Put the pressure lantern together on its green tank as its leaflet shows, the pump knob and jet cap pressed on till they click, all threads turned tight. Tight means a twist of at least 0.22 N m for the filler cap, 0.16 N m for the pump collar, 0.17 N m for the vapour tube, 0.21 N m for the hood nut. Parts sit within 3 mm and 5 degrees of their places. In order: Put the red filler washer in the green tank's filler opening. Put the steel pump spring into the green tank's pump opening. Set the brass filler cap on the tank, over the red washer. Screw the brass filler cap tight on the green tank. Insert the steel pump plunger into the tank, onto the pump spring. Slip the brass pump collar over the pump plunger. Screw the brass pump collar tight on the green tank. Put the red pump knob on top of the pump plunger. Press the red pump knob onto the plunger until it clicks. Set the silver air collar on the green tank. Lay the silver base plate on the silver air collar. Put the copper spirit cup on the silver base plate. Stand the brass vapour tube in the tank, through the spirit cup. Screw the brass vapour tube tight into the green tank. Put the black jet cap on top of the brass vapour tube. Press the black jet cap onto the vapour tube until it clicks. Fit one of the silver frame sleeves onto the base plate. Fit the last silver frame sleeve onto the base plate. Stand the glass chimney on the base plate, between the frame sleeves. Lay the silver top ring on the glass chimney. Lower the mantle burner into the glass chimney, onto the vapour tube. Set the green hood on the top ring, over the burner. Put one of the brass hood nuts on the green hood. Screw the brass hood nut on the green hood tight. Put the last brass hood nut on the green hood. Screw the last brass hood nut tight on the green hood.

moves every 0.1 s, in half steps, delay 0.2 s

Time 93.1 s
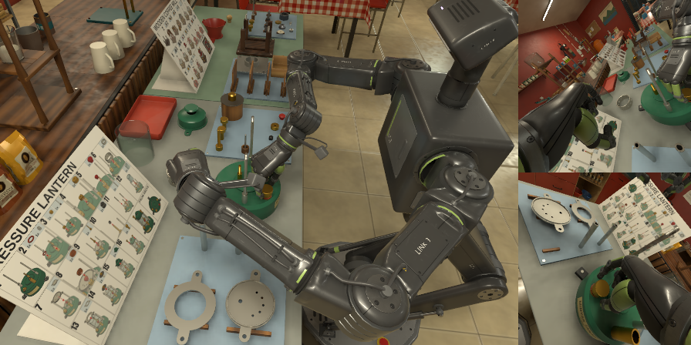C545 R511679414498600500414498449018t498524625i532568625m507545570r490541562l479540556e538634504 L471639381488593536529538412028t516483607i516424608m506456574r490460566l479461559e544620307

Rt510512499i493488497
Rt511507499i494491497
Rt511506499i493491497
Rt512506499i492492497
Rt513507498i492492496
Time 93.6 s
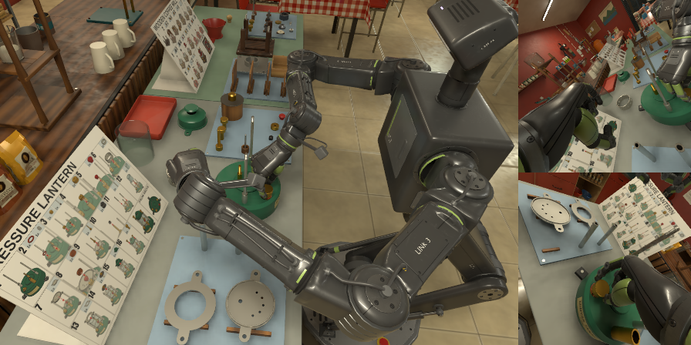C545 R511679414498600500414498449006t498532624i532562625m507545570r490541562l479540556e538634504 L471639381488593536529538412028t516483607i516424608m506456574r490460566l479461559e544620307

Rt513508498i491492496
R502498502t514509497i492491496
Rt513511497i492490496
Rt512512497i494488497
Rt510513497i496488497
